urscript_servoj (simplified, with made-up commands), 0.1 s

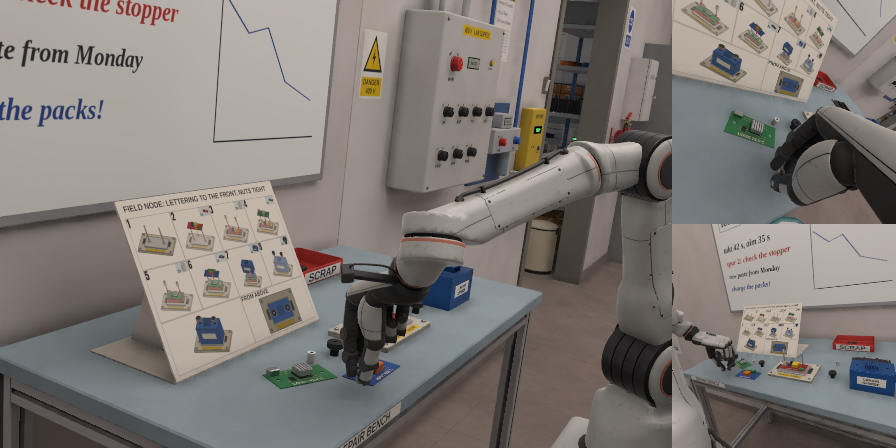R joints -59 9 102 -69 97 82, 434 344 45, 4 -4 -100, 75 -66 5, 3, tips 21 54 177, 34 78 178, 9 79 178, -14 57 88, -30 56 79. Torso joints 358. Base. Camera -67 1358 513, 48 -85 -21, -85 -51 10
servoj([-1.0371, 0.1580, 1.7813, -1.2047, 1.6843, 1.4338])
rq_move(249)
set_thumb([0.021, 0.054, 0.177])
set_index([0.034, 0.078, 0.178])
set_middle([0.009, 0.079, 0.178])
set_ring([-0.014, 0.057, 0.088])
set_little([-0.030, 0.056, 0.079])
set_torso([0.358])
set_base([0.000, 0.000, 0.0000])

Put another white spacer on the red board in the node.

servoj([-0.9632, 0.0679, 1.8340, -1.2095, 1.6657, 1.3640])
rq_move(255)
set_thumb([0.021, 0.059, 0.176])
set_index([0.033, 0.076, 0.178])
set_middle([0.009, 0.076, 0.177])
set_ring([-0.014, 0.058, 0.085])
set_little([-0.030, 0.057, 0.078])
set_base([0.000, 0.000, 0.0001])
